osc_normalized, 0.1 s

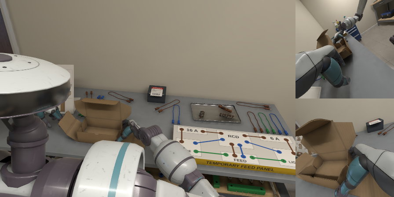R 712 -25 887, 0 80 -60, 100 0 0, 119, tips 21 -14 150, 30 138 146, 7 136 153. L 707 322 914, 1 -21 -98, -2 98 -21, 25, tips 21 -27 153, 22 -90 154, 9 -54 92. Base. Camera -223 -279 1711, 85 9 -53, 12 -99 3

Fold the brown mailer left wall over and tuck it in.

[0.000, 0.000, 0.000, 0.000, 0.000, 0.000, -0.94, 0.000, 0.000, 0.000, 0.000, 0.000, 0.000, 0.000, 0.000, 0.000, -0.005, -0.069, -0.002, -0.052, 0.011, 0.000, 0.58, 0.000, 0.000, 0.000, 0.000, 0.000, 0.000, 0.000, 0.000, 0.000, 0.000, 0.000, 0.000]
